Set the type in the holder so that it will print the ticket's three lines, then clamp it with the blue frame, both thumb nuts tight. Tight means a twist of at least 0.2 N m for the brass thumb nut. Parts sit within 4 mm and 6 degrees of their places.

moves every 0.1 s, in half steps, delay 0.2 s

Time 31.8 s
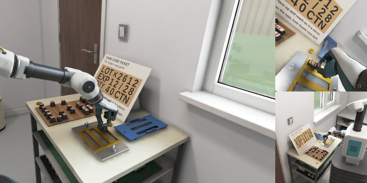C520 R476601426500600500575500566004t515534624i515561625m506545563r490543555l478542551e390525376

R495508503
R495502503
hold
hold
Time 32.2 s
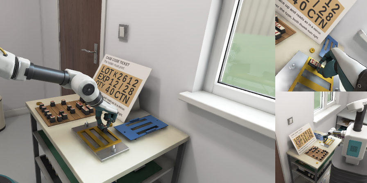C520 R476603426500600500575500566004t515534624i516560625m506545563r490543555l478542551e390526378

hold
Rt501509497i502490496
R498496502t500503499i500496499
R498494502t500499500i500501500
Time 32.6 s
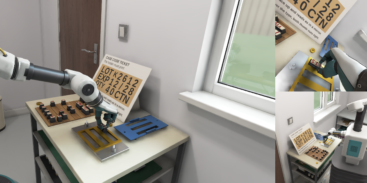C520 R476603426500600500575500566004t515534624i516560625m506545563r490543555l478542551e390527378

R498490502t500497500i499504500
R496476501t500496500i499505500
R489462504t501489500i500511500m500501503r500499504l501498503
R457460515t500492500i500508500m500499504l500499503
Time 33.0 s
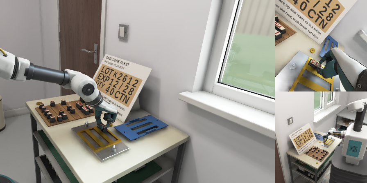C520 R476603426500600500575500566007t515531624i515562625m506545563r490543555l478542551e390526378

R422470528m500499508r500498507l500499504
R393484537m500499508r500499503l500499502
R384492542l501498504
R381498543m500500503r500500502
